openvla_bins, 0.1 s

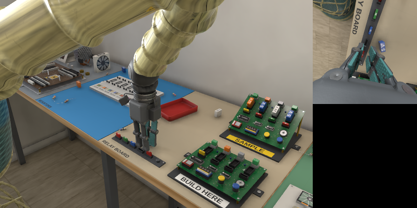R -32 114 870, 0 89 46, 68 -34 65, 18. Base. Camera 556, 0 -89 -46

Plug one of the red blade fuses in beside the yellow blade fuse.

129 129 128 128 128 128 41 128 128 128
